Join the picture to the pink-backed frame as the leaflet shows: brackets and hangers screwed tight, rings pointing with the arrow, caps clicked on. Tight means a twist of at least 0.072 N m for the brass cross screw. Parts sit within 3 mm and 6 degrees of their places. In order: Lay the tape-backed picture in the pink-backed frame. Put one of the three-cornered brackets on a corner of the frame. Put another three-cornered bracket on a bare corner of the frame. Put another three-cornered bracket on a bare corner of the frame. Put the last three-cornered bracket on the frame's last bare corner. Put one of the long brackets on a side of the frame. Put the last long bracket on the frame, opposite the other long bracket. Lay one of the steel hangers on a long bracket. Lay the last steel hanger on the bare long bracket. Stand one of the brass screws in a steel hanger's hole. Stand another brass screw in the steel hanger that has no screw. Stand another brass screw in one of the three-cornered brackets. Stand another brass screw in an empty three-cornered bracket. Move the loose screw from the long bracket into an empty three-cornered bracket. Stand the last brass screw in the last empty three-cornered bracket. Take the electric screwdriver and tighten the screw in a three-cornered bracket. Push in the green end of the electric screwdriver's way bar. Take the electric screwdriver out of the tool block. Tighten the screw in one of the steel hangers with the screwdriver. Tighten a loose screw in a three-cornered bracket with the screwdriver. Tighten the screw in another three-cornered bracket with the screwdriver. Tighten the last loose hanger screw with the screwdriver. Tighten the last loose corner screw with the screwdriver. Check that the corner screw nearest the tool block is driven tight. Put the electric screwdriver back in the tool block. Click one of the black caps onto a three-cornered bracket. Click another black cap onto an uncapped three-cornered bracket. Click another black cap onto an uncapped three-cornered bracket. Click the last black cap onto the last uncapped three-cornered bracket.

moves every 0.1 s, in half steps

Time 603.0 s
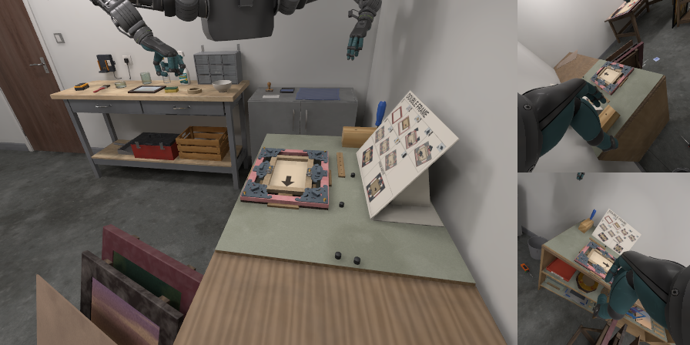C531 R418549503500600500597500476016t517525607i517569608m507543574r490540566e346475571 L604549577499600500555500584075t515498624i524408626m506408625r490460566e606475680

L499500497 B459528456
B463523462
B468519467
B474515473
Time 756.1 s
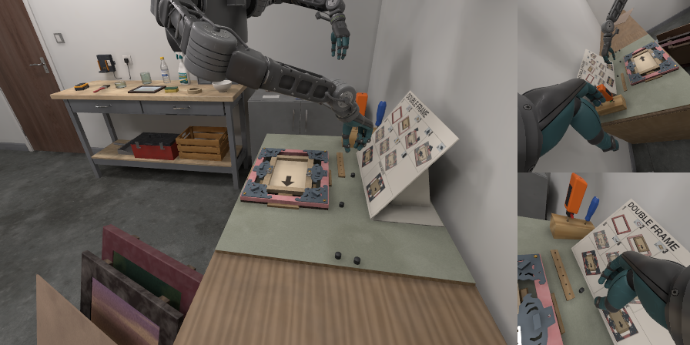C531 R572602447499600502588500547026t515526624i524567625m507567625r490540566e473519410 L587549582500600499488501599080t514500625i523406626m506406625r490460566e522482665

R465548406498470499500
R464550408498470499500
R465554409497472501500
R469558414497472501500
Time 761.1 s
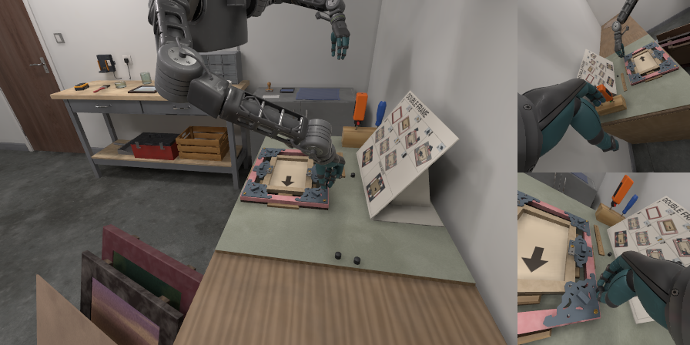C531 R544619425499600499567501574007t516537623i524561626m507557625r490542558e454529408 L587549582500600499488501599080t514500625i523406626m506406625r490460566e522482665

R429506548r500500499e439482480
R445518538r500501498
R465520522t501506498m500498499
R484514509
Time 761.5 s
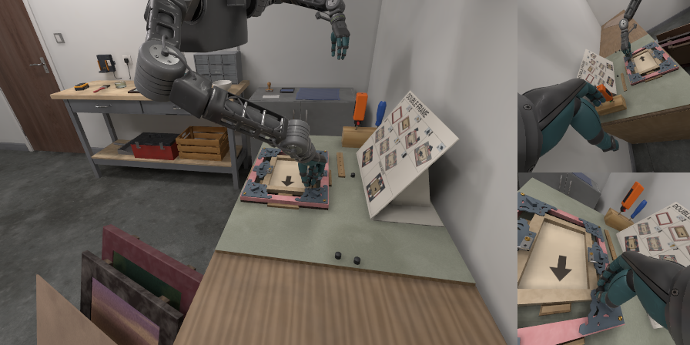C531 R534622432499600500567501574007t516537623i523561625m507557624r490543556e445527405 L587549582500600499488501599080t514500625i523406626m506406625r490460566e522482665

hold
hold
hold
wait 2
R501502498
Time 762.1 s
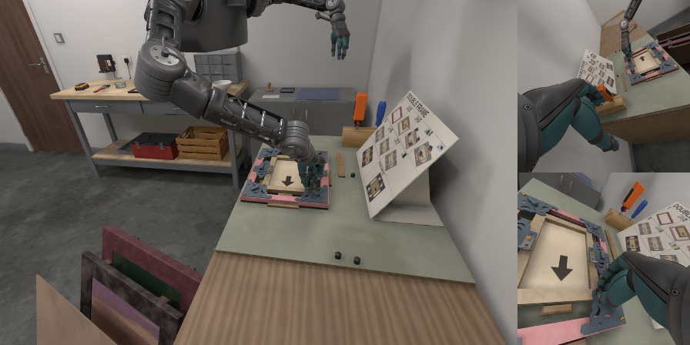C531 R534622432499600500567501574007t516537623i523561625m507557624r490543556e445527405 L587549582500600499488501599080t514500625i523406626m506406625r490460566e522482665

R501506498
R501508498t501507498m500499500
R501508498501500498500
R501508498
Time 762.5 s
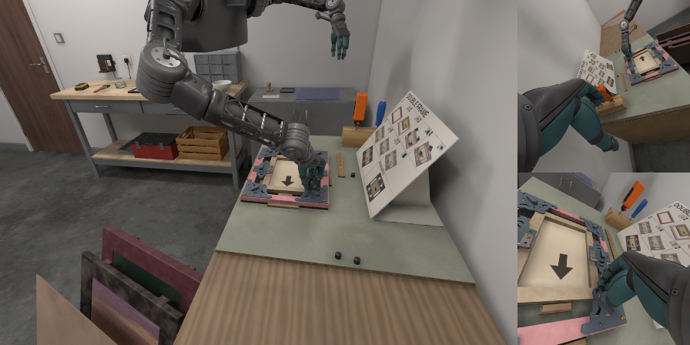C531 R535624431500600500567500574007t516537623i523562626m507557625r490543556e445528406 L587549582500600499488501599080t514500625i523406626m506406625r490460566e522482665

R498510499
R500508500
R500506500
Rt501504499m499500500
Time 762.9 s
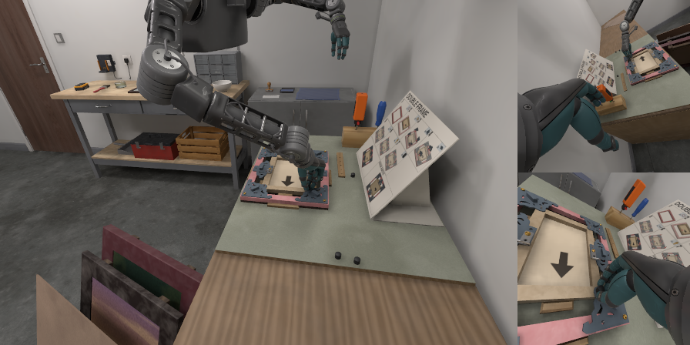C531 R534625431500600500567500574007t516537623i523561625m507557625r490543556e445529406 L587549582500600499488501599080t514500625i523406626m506406625r490460566e522482665

Rr500499501
Ri500496499r500499502
Rm500499499
hold
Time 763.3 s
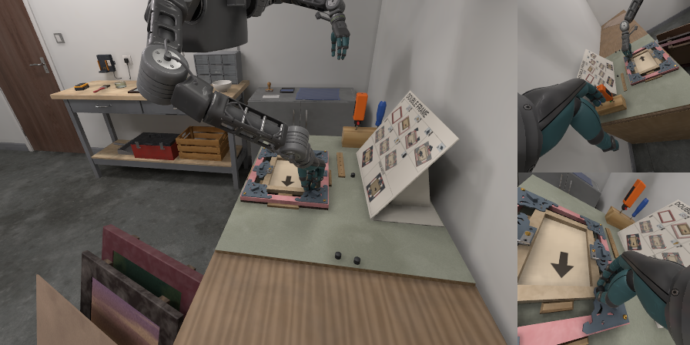C531 R534625431500600500567500574007t515537623i524561625m506557624r490542558e445529406 L587549582500600499488501599080t514500625i523406626m506406625r490460566e522482665

Rt501503499i499497499
Rt500501500i500499500m500500501
Rt500498500i500502500m500502501r500500499
Rt500496500i500504500m500504500
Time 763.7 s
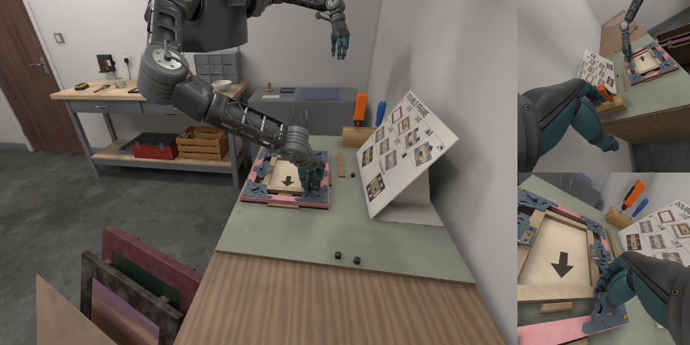C531 R534625431500600500567500574010t515535624i524563626m506558625r490542557e445529406 L587549582500600499488501599080t514500625i523406626m506406625r490460566e522482665

Rm500504500
Ri500502500m500504500r500500501
Rt500497501i500499500m500503501r500499505
Ri500499500r500499505
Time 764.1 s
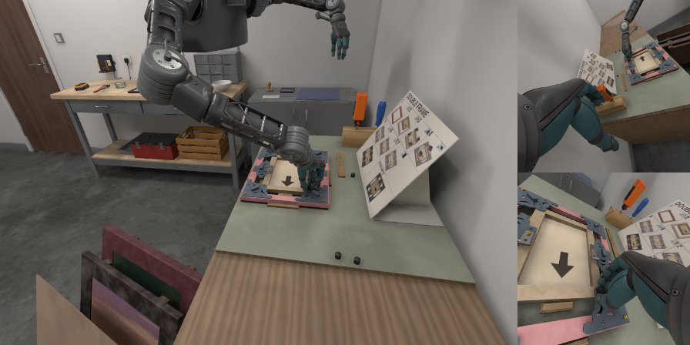C531 R534625431500600500567500574017t515531624i524564625m506563625r490541560e445529406 L587549582500600499488501599080t514500625i523406626m506406625r490460566e522482665

Rt500497500m500502500r500499506
Rt500499500r500499504
Rt500499500r500499503
R500494500
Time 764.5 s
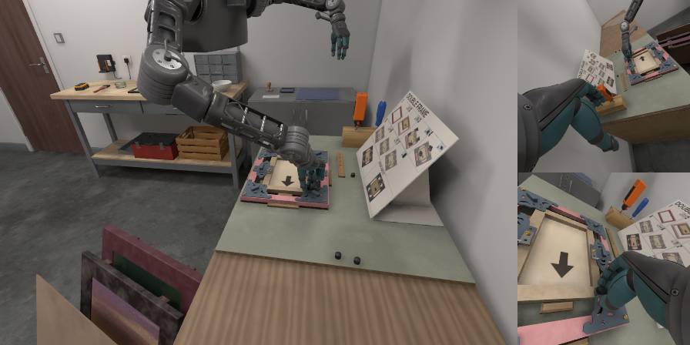C531 R534625431500600500567500574019t515530624i524564625m506564625r490540565e445529406 L587549582500600499488501599080t514500625i523406626m506406625r490460566e522482665

R502490501r500500501
R503486502
R504486505
R504486508
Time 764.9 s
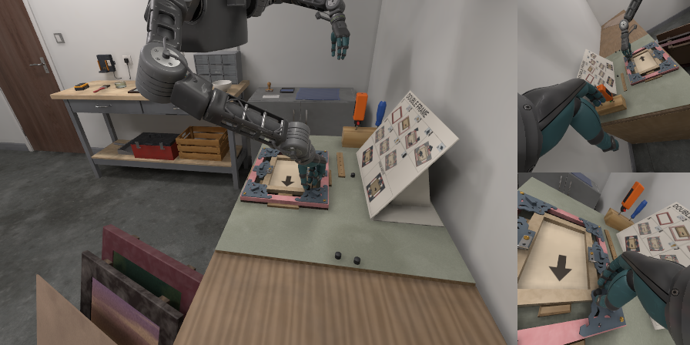C531 R535622432500600500567500574020t515529624i524564625m506564625r490540566e445528406 L587549582500600499488501599080t514500625i523406626m506406625r490460566e522482665

R508490510
R510494514
R510496514
R508500510
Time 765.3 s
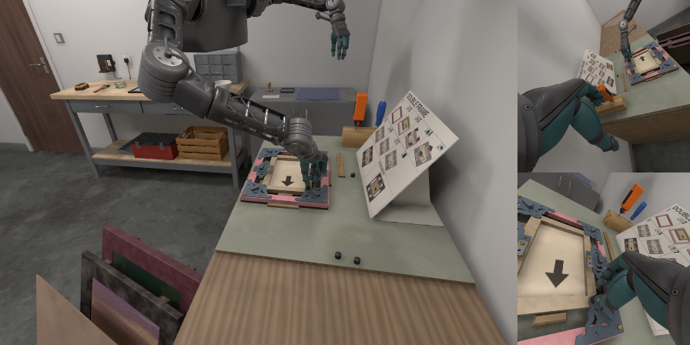C531 R537621435500600500567500574020t515529624i524564625m506564625r490540566e446528406 L587549582500600499488501599080t514500625i523406626m506406625r490460566e522482665

R504504505
R503508502
R502508501
R499510502
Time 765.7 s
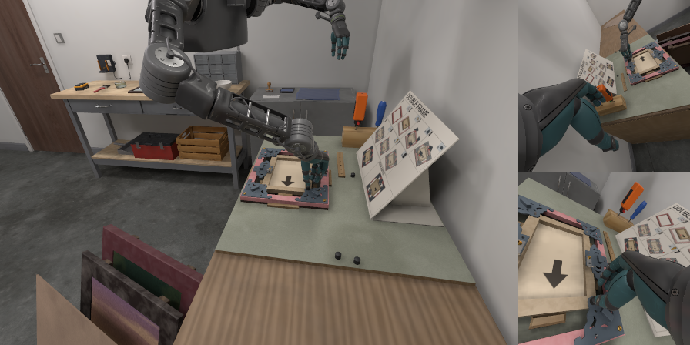C531 R538622435500600500567500574020t516529624i524564625m506564625r490540566e447529406 L587549582500600499488501599080t514500625i523406626m506406625r490460566e522482665

L499500502
R498510503
Rt499501500
hold
Rt498502500
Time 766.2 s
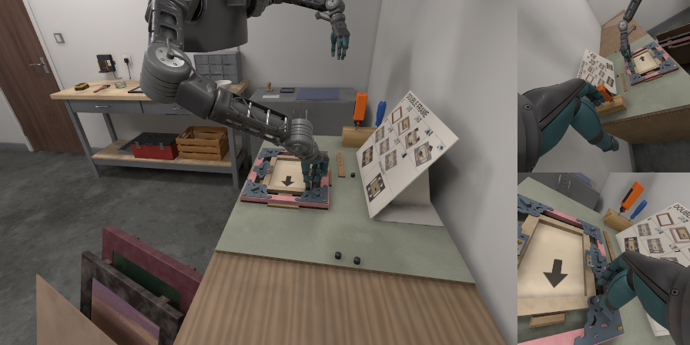C531 R538622435499600500567500574021t516528624i524564625m506564625r490540566e447529406 L587549582500600499488501599080t514500625i523406626m506406625r490460566e521482665

R498510503
R498516503
R498522503
R497526505t497502500
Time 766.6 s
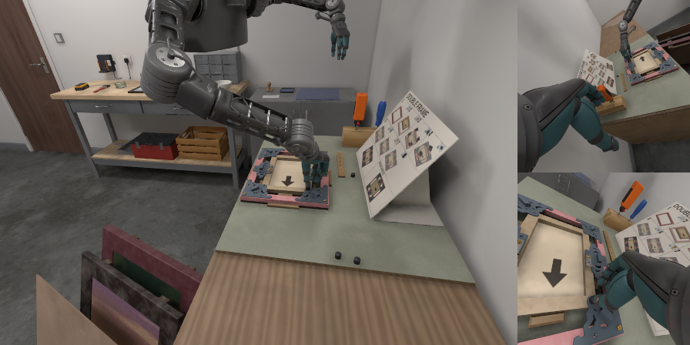C531 R538622434499600500567501574020t518529624i524564625m506564625r490540566e448529406 L587549582500600499488501599080t514500625i523406626m506406625r490460566e521482665

R494528505
Rt495502500
R494530505t494502500
Rt493502500
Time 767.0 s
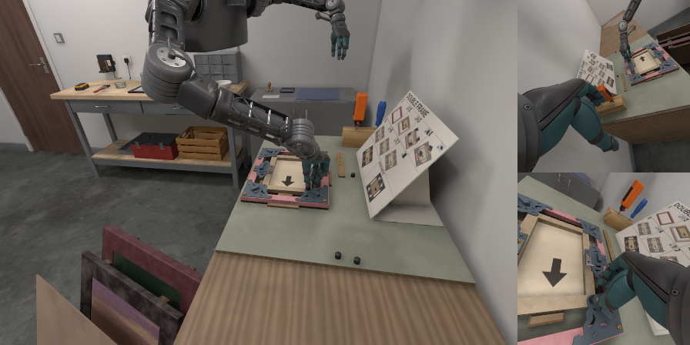C531 R538622434499600499568501574020t518529624i524564625m506564625r490540566e448529406 L587549582500600499488501599080t514500625i523406626m506406625r490460566e521482665

R493528507
Rt492502500
Rt491502500
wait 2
R498504506501498498500t491501500
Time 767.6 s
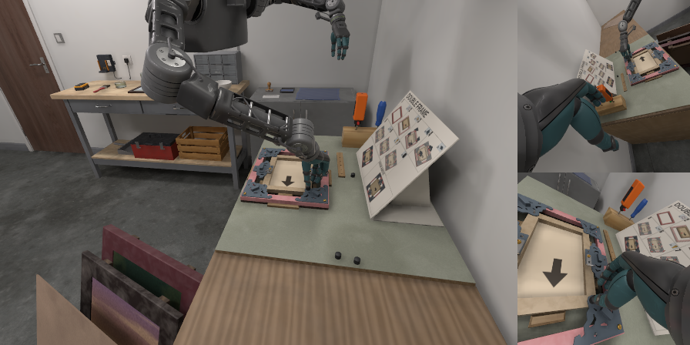C531 R538622434498600499567502574019t517530624i524564625m506564625r490540566e448529406 L587549582500600499488501599080t514500625i523406626m506406625r490460566e521482665

R496504507t490501499
R498496506502498497500
R495486504t500500499
R499486502t504499500
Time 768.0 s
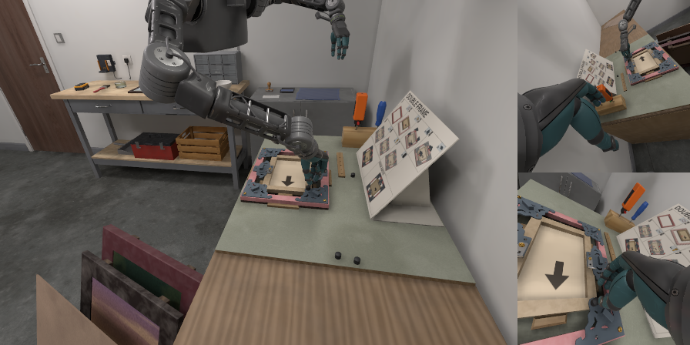C531 R537620435499600500567501575018t509531623i524564625m506564625r490540566e447528406 L587549582500600499488501599080t514500625i523406626m506406625r490460566e521482665

Rt506499501
Rt505499501
hold
R503498502t501497500i500503500m500503500
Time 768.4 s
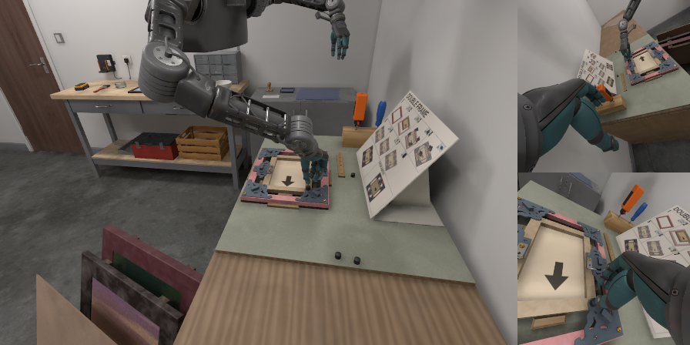C531 R537620435499600500567501575020t515529624i524564625m506564625r490540566e446528406 L587549582500600499488501599080t514500625i523406626m506406625r490460566e521482665

R520490509
R540482520
R564480531 L500500500
R576484537
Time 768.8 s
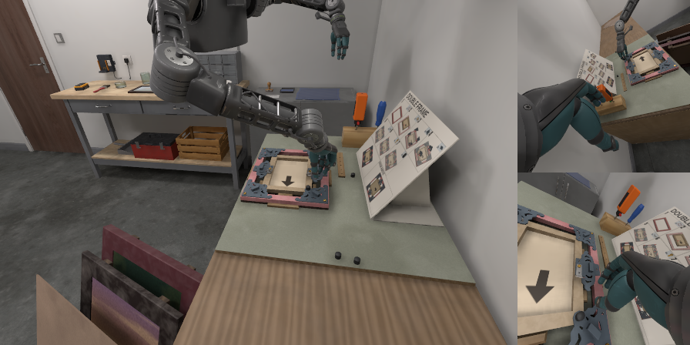C531 R547617440499600500567501575025t514527624i524567625m506567625r490540566e452529407 L587549582500600499488501599080t514500625i523406626m506406625r490460566e521482665

R585490543501500498500e576510527
R586498544
R587504542
R586510544
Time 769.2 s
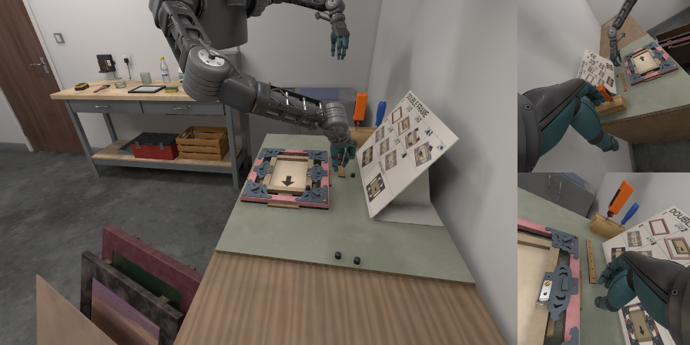C531 R565616449499600501566500575025t514527624i524567625m506567625r490540566e468532414 L587549582500600499488501599080t514500625i523406626m506406625r490460566e521482665

R583518542
R578528538
R564534531
R545534523
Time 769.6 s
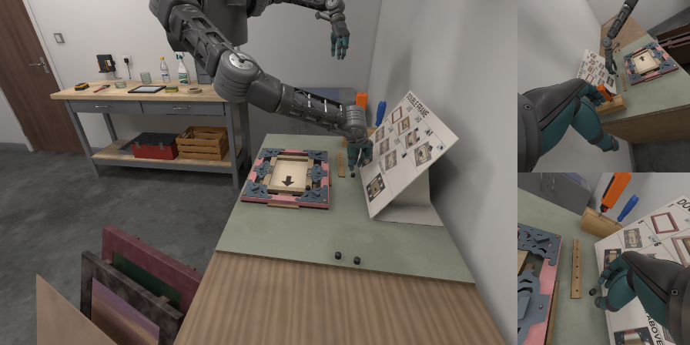C531 R580622456499600501566500575025t514527624i524567625m506567625r490540566e484536428 L587549582500600499488501599080t514500625i523406626m506406625r490460566e521482665

R521524512
R508510503
hold
hold
hold
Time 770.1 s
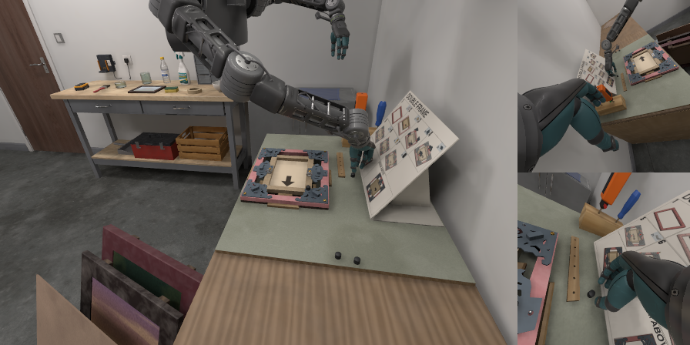C531 R581624457500600500566500575025t514527624i524567625m506567625r490540566e487537433 L587549582500600499488501599080t514500625i523406626m506406625r490460566e521482665

R495508504
R493516507
R492524509
R496526507
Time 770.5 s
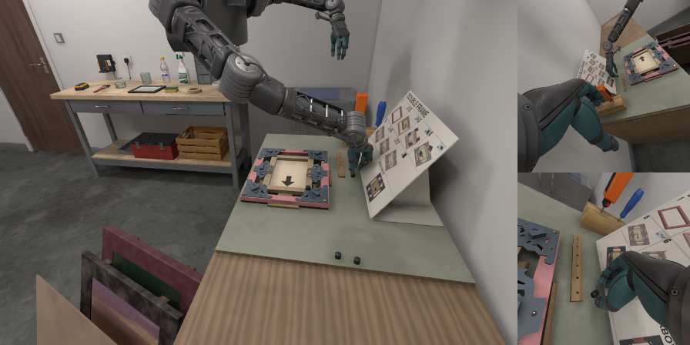C531 R580627458500600500567500575025t514527624i524567625m506567625r490540566e487539434 L587549582500600499488501599080t514500625i523406626m506406625r490460566e521482665

R498524503
R498520503
hold
R500504500
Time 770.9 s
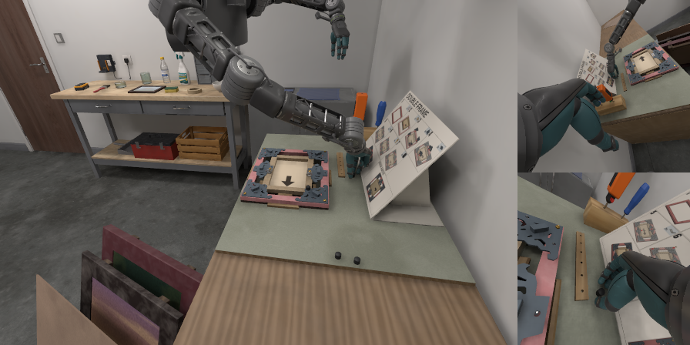C531 R580631459500600500566500575025t514527624i524567625m506567625r490540566e488541437 L587549582500600499488501599080t514500625i523406626m506406625r490460566e521482665

hold
hold
Rt501506500i500495500m500496500
hold
Ri500494500m500496500
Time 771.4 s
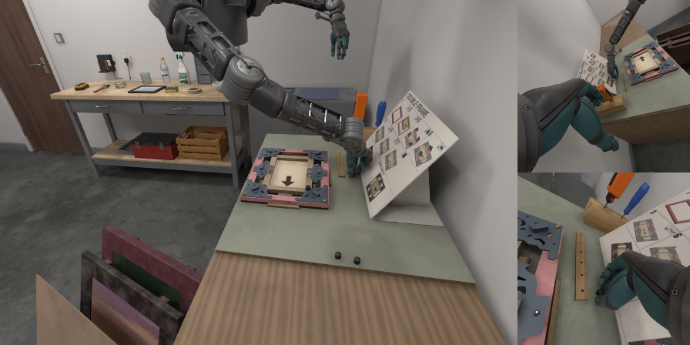C531 R580631459500600500567500575018t515531624i524564626m506564625r490540566e488541437 L587549582500600499488501599080t514500625i523406626m506406625r490460566e521482665

Rt500504500i500494500m500496500
Rt500504500i500494500m500496500
Rt500504500i500494500m500496500
Rt499500500i500497500m500496500
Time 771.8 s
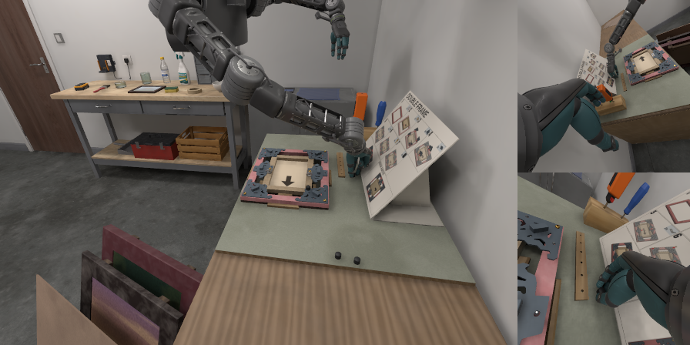C531 R580631459500600500566500575009t515534625i524558626m506560625r490540566e488541437 L587549582500600499488501599080t514500625i523406626m506406625r490460566e521482665

Rt500499500i499499499m500495500
Rt500502499i499498499m501500500
Rt501508498i499496499m500500499
Rt501510498i499495499m500500499r500500497
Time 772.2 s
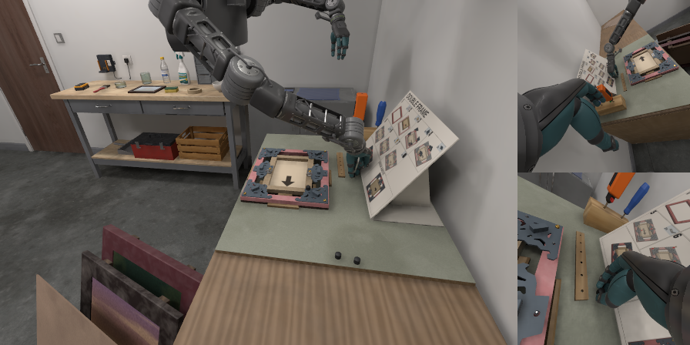C531 R580631459500600500566500575008t515534624i524557626m506558625r490540566e488541437 L587549582500600499488501599080t514500625i523406626m506406625r490460566e521482665

Rt501508498m500498499
Rm500497499r500500497
Rt501506498r500500497
hold
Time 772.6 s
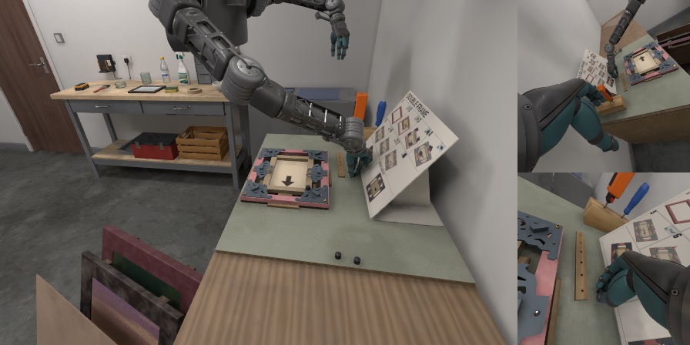C531 R580631459500600500567500575007t515535624i524556626m506558625r490540562e488541437 L587549582500600499488501599080t514500625i523406626m506406625r490460566e521482665

Rt501507498r500501497
R500498500
R496486502500502500500i499495498r500501498
R489470505r500501498e484482460
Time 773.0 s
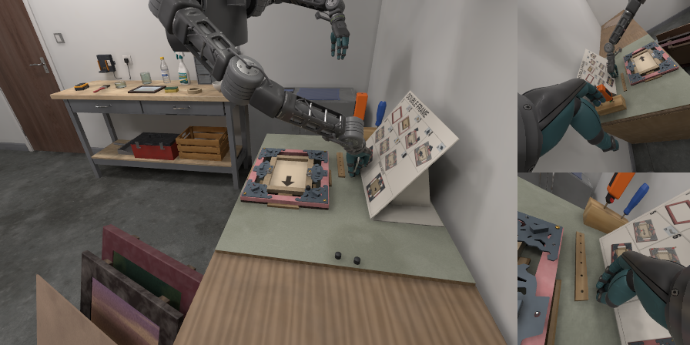C531 R580630459500600500567500574007t515535624i524556626m506558625r490541559e487540436 L587549582500600499488501599080t514500625i523406626m506406625r490460566e521482665

R472456513500506500500t501508498
R452452525500512500500m500497499
R426460537500516500500t502509497m500496498r500501499
R413468547502518501500
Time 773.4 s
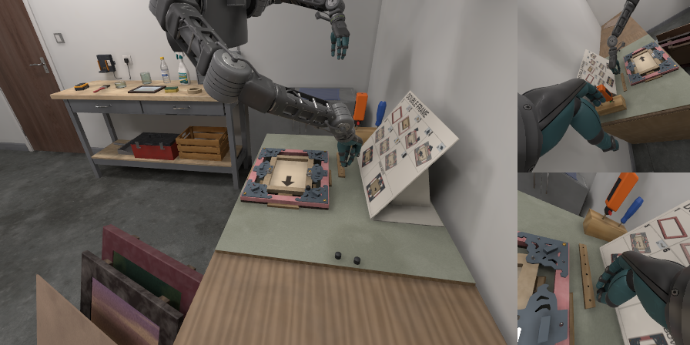C531 R570621463500600499572500569007t514535624i524556626m506558625r490542557e478534421 L587549582500600499488501599080t514500625i523406626m506406625r490460566e521482665

R407476551502520501500r500501499
R404484553502522501500
R401490554502522501500
R404492553502522501500
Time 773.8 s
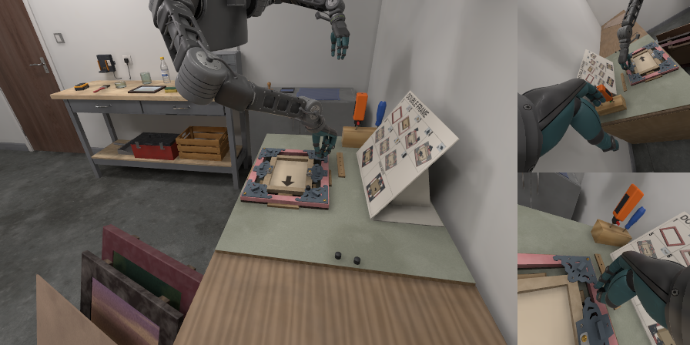C531 R550617474500600500582500558006t515535624i524556626m506558625r490543556e463533413 L587549582500600499488501599080t514500625i523406626m506406625r490460566e521482665

R406494550502522501500
R406498550500522500500
R404500549500520500500
R406504550500520500500e433530513
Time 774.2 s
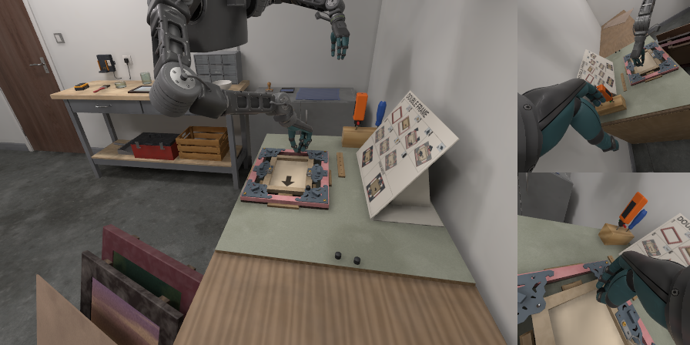C531 R530617485500600501590500545006t515535624i524556626m506558625r490543556e447540413 L587549582500600499488501599080t514500625i523406626m506406625r490460566e521482665

R410510548500520500500e438528516
R416518545500518500500
R433522534499514502500
R455522523499508502500
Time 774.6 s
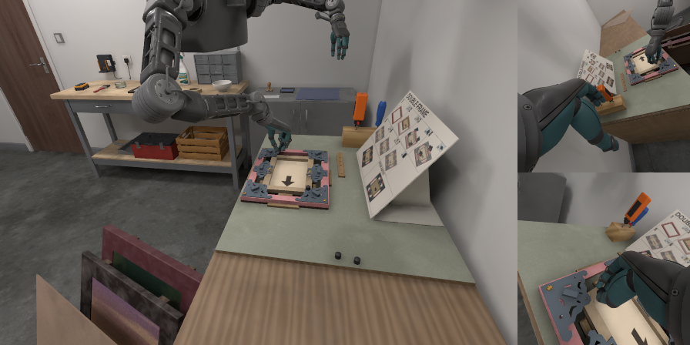C531 R513619494499600500595500533006t515535624i524556626m506558625r490543556e435546417 L587549582500600499488501599080t514500625i523406626m506406625r490460566e521482665

R479514513500504500500
hold
R500502500
hold
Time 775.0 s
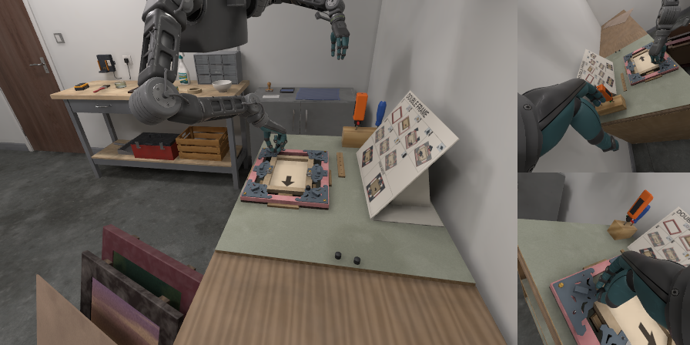C531 R511621495499600500595500531006t515535624i524556626m506558625r490543556e433547419 L587549582500600499488501599080t514500625i523406626m506406625r490460566e521482665

hold
hold
hold
R500504500
R498508499
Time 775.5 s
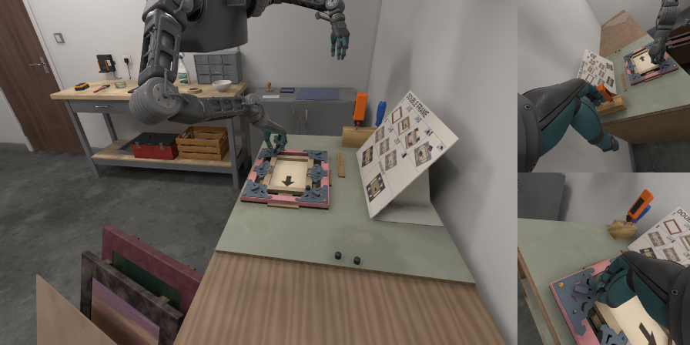C531 R511622495499600500595500531006t515535624i524556626m506558625r490543556e433547419 L587549582500600499488501599080t514500625i523406626m506406625r490460566e521482665

R497510501
R498510499
R500510500
R500510500
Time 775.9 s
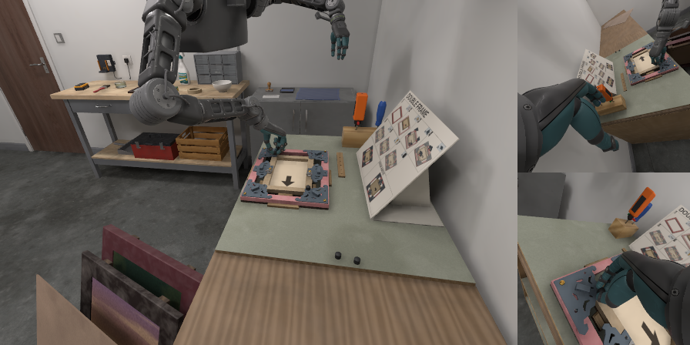C531 R510624495499600500595501531007t515535624i524556626m506558625r490543556e433548419 L587549582500600499488501599080t514500625i523406626m506406625r490460566e521482665

R500508500
R502506501
hold
R500500500
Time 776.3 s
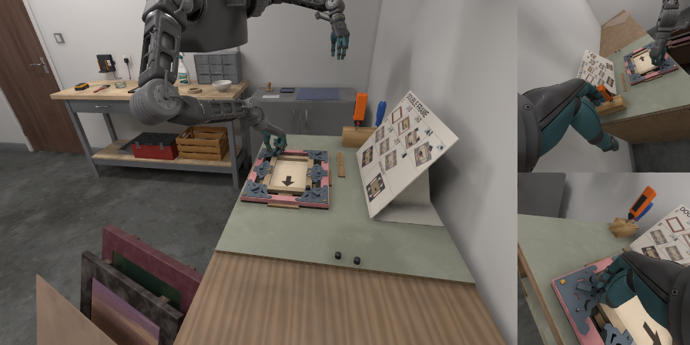C531 R510625495499600500595500531006t515535624i524555625m506558624r490543556e433548420 L587549582500600499488501599080t514500625i523406626m506406625r490460566e521482665

hold
hold
hold
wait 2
Rt502507498i500497499m499497499
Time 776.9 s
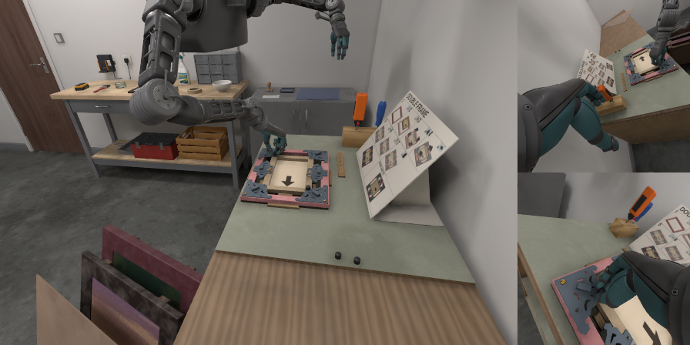C531 R510625495499600500595500531006t515535624i524555625m506558624r490543556e432548419 L587549582500600499488501599080t514500625i523406626m506406625r490460566e521482665

Rt501502500i500499500m500499500
Rt500499500i500501500m500501500
Rt500497500i500503500m501503500
Rt500495500i500505500m500506500
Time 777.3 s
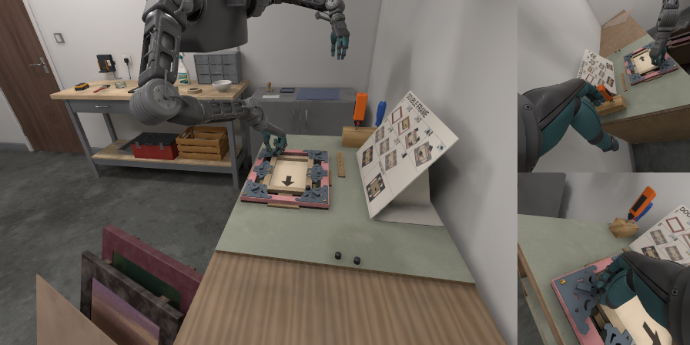C531 R510625495499600500595501531011t515532624i524558626m507560625r490543556e432548419 L587549582500600499488501599080t514500625i523406626m506406625r490460566e521482665

hold
Rt500498500i499506500m500502500r500499502
Rm500501500r500498506
Rr500497507
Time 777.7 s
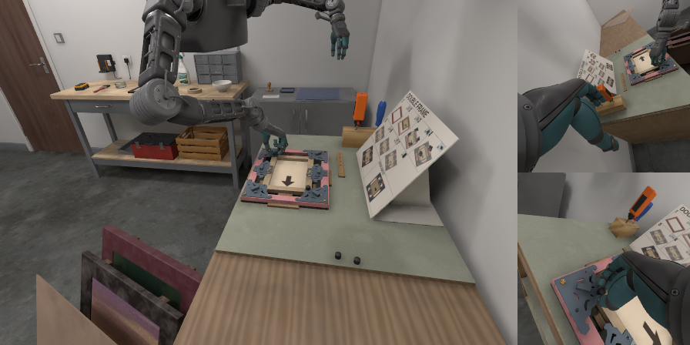C531 R510625495499600500595500531019t515530624i524564626m506564625r490541560e432548420 L587549582500600499488501599080t514500625i523406626m506406625r490460566e521482665

Rr500498506
R502498501r500499504
R502494501
R503490499
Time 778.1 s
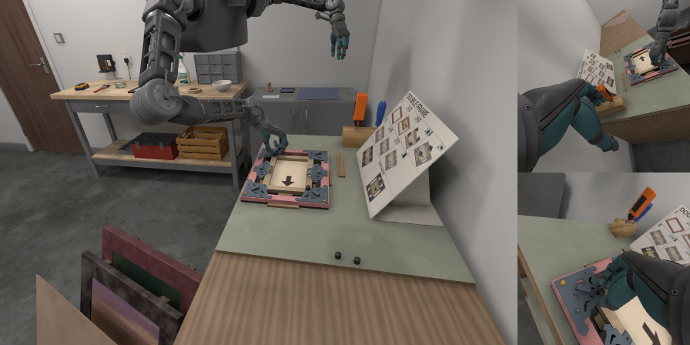C531 R510624495499600500595500531020t515529624i523564626m506564625r490540565e433548420 L587549582500600499488501599080t514500625i523406626m506406625r490460566e521482665

R504488501
R508486503
R512488503
R515492503
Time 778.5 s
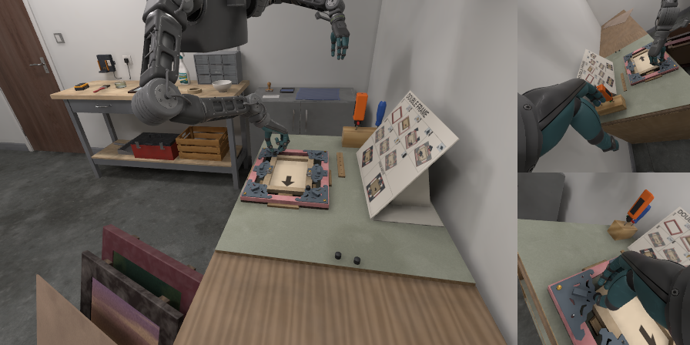C531 R512621496499600500595500531020t515529624i523564626m506564625r490540566e434548419 L587549582500600499488501599080t514500625i523406626m506406625r490460566e521482665

R515496503
R512500503
R506506502
R503510499
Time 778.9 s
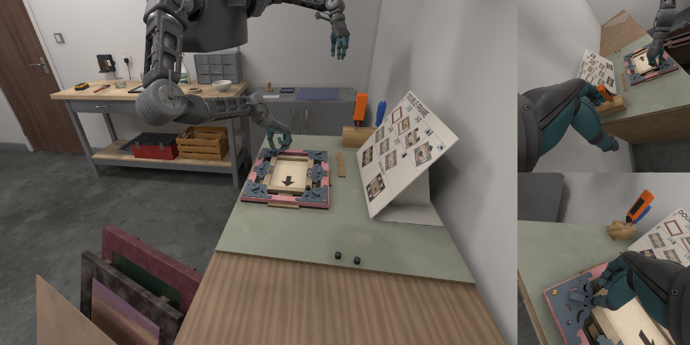C531 R514621496499600501595500531020t515529624i523564626m506564625r490540566e436549420 L587549582500600499488501599080t514500625i523406626m506406625r490460566e521482665

R500510500
R500512500
hold
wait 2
Rt500503500
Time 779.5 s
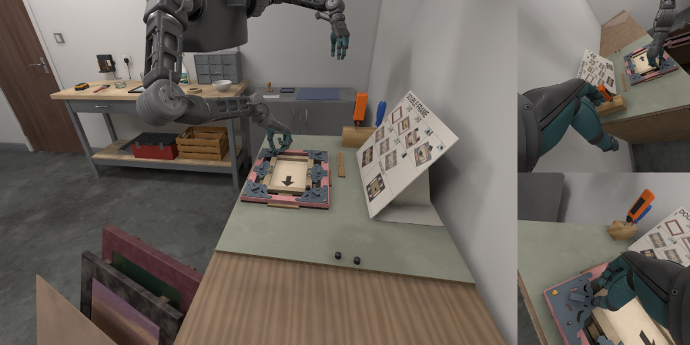C531 R515622496499600501595501531021t515528624i523564626m506564625r490540566e436549420 L587549582500600499488501599080t514500625i523406626m506406625r490460566e521482665

R498516499
R498522499
R497526498t500503500
R497528498498500499500t501503500 L499500502
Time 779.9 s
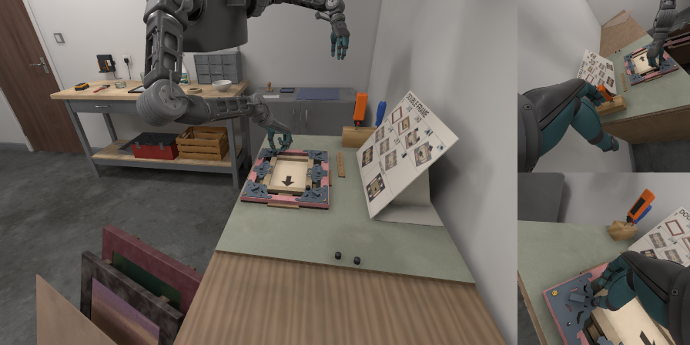C531 R515622497499600501595501531021t514528624i523564626m506564625r490540566e436549420 L587549582500600499488501599080t514500625i523406626m506406625r490460566e521482665

Rt501504500
hold
hold
hold
Rt501505500
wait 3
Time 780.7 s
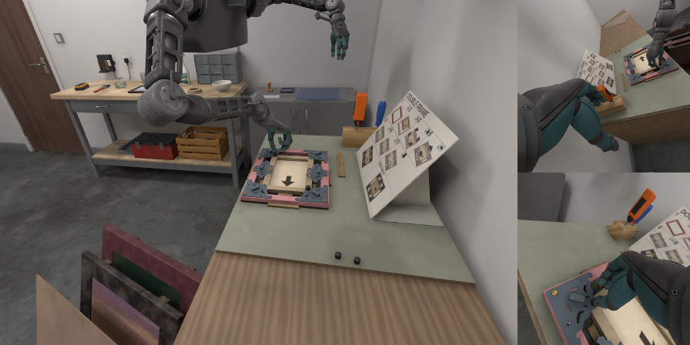C531 R515622497498600500595502532021t515528625i523564626m506564625r490540566e437549420 L587549582500600499488501599080t514500625i523406626m506406625r490460566e521482665

R498504499t501505499
R497504498t501506499
R497496498t501504499
R495488497t500499500
